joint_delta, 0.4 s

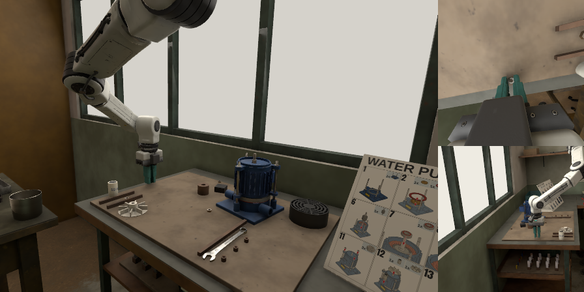R joints -115 70 114 67 -79 -60 117, 445 493 35, 0 0 -100, -97 -26 -1, 13. Torso joints 567. Base. Camera 114 -444 378, 57 80 -20, 82 -58 4

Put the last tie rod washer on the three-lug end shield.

R508560505668516460372487 B500500500
